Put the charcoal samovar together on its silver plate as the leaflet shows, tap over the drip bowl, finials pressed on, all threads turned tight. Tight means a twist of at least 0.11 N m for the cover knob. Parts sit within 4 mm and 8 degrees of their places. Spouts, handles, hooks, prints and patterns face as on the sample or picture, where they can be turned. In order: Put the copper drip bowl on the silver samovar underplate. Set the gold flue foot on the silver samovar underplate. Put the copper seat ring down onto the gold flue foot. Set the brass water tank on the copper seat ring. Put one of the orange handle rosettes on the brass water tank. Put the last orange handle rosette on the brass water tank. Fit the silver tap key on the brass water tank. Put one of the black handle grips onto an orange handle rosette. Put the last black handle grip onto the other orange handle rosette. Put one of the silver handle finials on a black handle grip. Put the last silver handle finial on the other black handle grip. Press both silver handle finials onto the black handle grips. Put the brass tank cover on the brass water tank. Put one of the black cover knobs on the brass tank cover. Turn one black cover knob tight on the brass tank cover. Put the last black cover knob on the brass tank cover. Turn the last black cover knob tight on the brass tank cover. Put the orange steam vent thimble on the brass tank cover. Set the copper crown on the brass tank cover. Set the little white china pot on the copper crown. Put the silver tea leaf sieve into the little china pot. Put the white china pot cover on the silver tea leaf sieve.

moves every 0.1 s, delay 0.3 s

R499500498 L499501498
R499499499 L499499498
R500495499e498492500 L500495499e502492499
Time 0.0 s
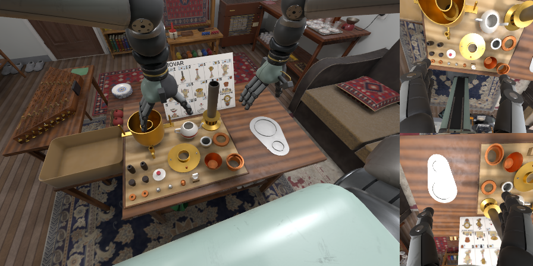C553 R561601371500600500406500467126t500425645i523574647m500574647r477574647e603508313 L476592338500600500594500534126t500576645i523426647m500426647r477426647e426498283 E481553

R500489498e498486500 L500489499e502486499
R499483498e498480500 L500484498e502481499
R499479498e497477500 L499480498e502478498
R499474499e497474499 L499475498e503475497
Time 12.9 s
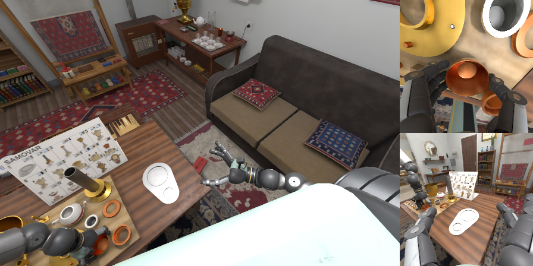C553 R509648323404509528528500596118t500431645i523602629m500567647r477602629e612616240 L392709261500600500552499586073t500549645i523460646m500458646r477460646e360577227 E481553

L500488501m500516498
L503476503r500510499
L507466506500501500500
L516467514499503500500e496483503
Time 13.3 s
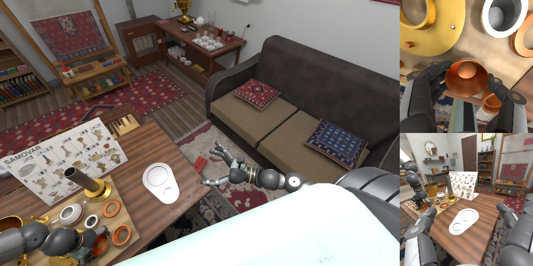C553 R509648323404509528528500596118t500431645i523602629m500567647r477602629e612616240 L392707261500600500552499586070t500546645i523465646m500458647r477463646e360577226 E481553

L526475523499504500500e500492522
L537488533500505500500e506502541
L544500539500507500500
L546506542499508500500
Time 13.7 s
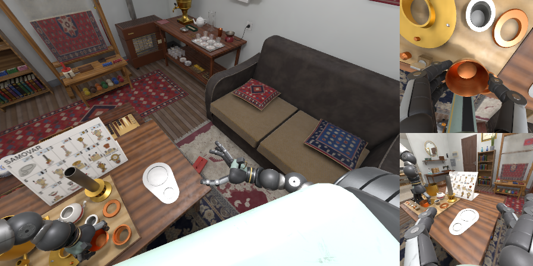C552 R509648323404508528528500596118t500431645i523602629m500567647r477602629e612616241 L397693266500600500554500584069t500546645i523466646m500459646r477464646e358571225 E481553

L548507543499508500500
L548508542500507500500
L548508541500507500500
L548508542500508500500
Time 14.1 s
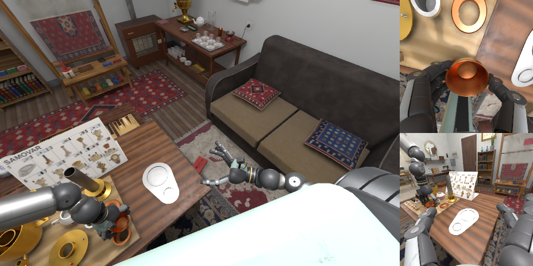C553 R509648323404509528528500596118t500431645i523602629m500567647r477602629e612616240 L417692282500600500563500578069t500546645i523466646m500459646r477464646e364576247 E481553

L547507542500507500500
L546507540501507500500e544505542
L542508536501507500500e543503536
L533512529500505500500
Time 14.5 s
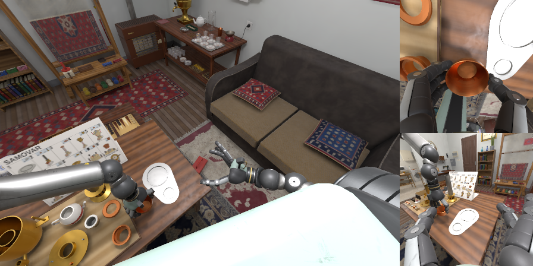C553 R509648323404509528528500596118t500431645i523602629m500567647r477602629e612616240 L439696301500600500571500570069t500546645i523466646m500459646r477464646e380583270 E481553

L523515520500504500500
L512516511
L504515504
L500509500
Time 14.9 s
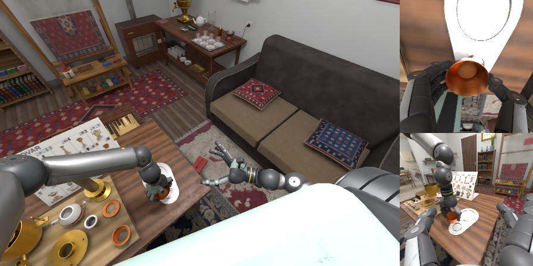C553 R509648323404509528528500596118t500431645i523602629m500567647r477602629e612616239 L455699315500600499577501564069t500546645i523466646m500459646r477464646e398587285 E481553

hold
hold
hold
hold
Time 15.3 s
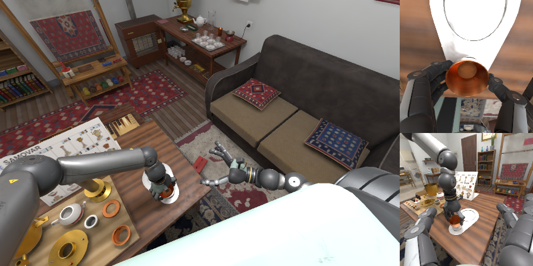C553 R509648323404509528528500596118t500431645i523602629m500567647r477602629e612616239 L458704317500600500578500563069t500546645i523466646m500459646r477464646e404590287 E481553

hold
hold
L499501500
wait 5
L500500499
hold
hold
hold
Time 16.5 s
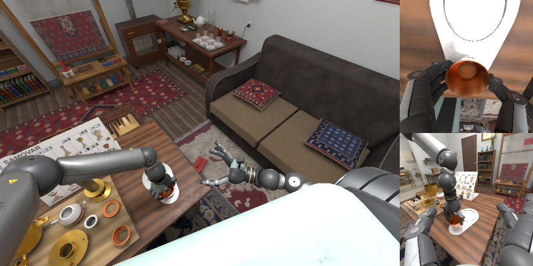C553 R509648323404509528528500596118t500431645i523602629m500567647r477602629e612616239 L458704317500600500578500563069t500546645i523466646m500459646r477464646e404590287 E481553

L501505500
L503508500
L504511500
L503512500
L502510499
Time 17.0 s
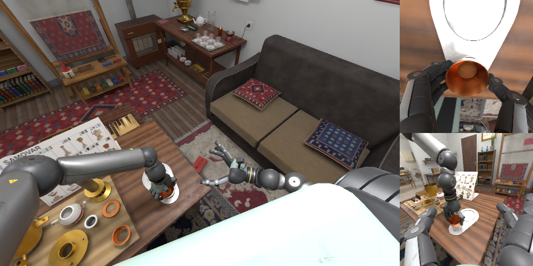C553 R509648323404509528528500596118t500431645i523602629m500567647r477602629e612616239 L458704317500600500578500563069t500546645i523466646m500459646r477464646e405591287 E481553

L500507500
L499504500
hold
hold
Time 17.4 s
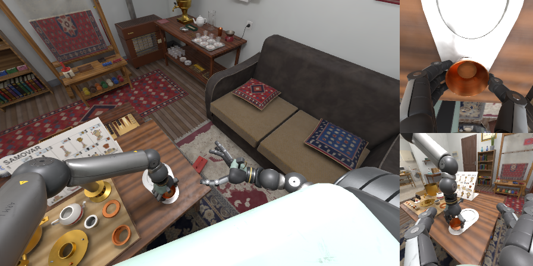C553 R509648323404509528528500596118t500431645i523602629m500567647r477602629e612616239 L460709317500600500578500563069t500546645i523466646m500459646r477464646e407593287 E481553

L500502499t500491500i500503500m500508500r500504500
L500503499t500499500i500500501m500500501r500500501
Lt500501500i500499500m500499500r500499500
hold
Lt500501500i500499499m500500499r500499499
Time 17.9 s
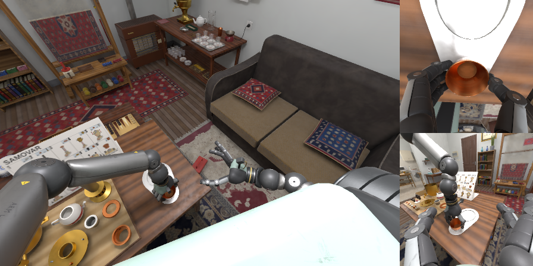C553 R509648323404509528528500596118t500431645i523602629m500567647r477602629e612616239 L460709317500600500578500563070t500546645i523466646m500459646r477464646e408594287 E481553

L499501500t500501500m500499500
L499494500t500505500i500495500m500495500r500495500
L499485500t500508500i500486500m500492500r500488500
L496471500t500509500i500484500m500491500r500486500
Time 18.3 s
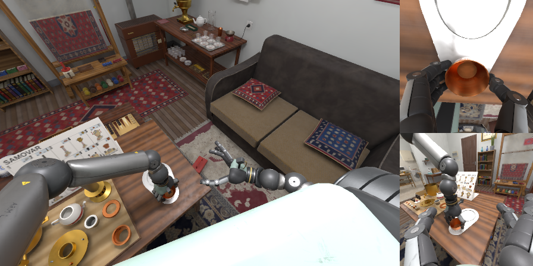C553 R509648323404509528528500596118t500431645i523602629m500567647r477602629e612616239 L460710317500600500578500563073t500548645i523464646m500457646r477462646e408594287 E481553

L493458499t500506500i500488500m500494500
L486447500t500502500
L479444499t500499500r500498500
L471446499t500498500
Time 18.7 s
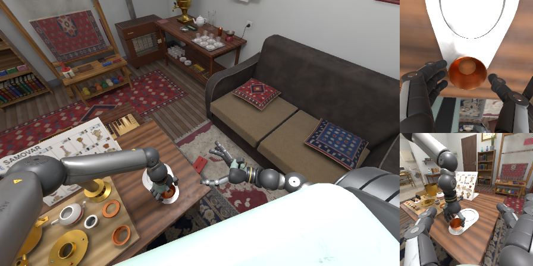C553 R509648323404509528528500596118t500431645i523602629m500567647r477602629e612616239 L459703317500600500578500563087t500554645i523452646m500450647r477452647e405590287 E481553

L462449499
L455457500
L450463500
L445469500
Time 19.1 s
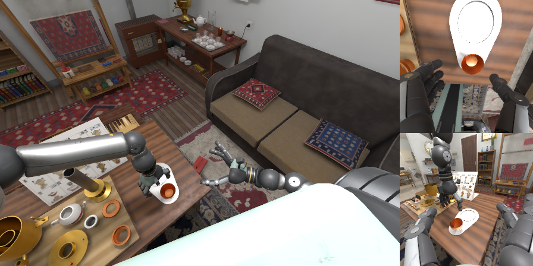C553 R509648323404509528528500596118t500431645i523602629m500567647r477602629e612616239 L450678317500600501578500563090t500555645i523447646m500447647r477447646e392575285 E481553

L442474501e472466471
Re501497500 L440477501e475463470
L440478501e477472469
L440479500500500500500e482480469
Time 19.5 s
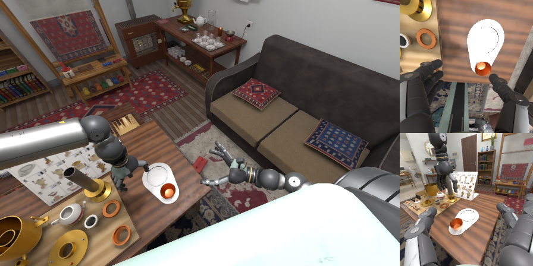C553 R509648323404509528528500596118t500431645i523602629m500567647r477602629e612616240 L429661317500600500578500563090t500555645i523447646m500447647r477447646e376563274 E481553

L441478501e486477473
L441478501e490476477
L442480501e492480479
L449487500500500500500e494488483
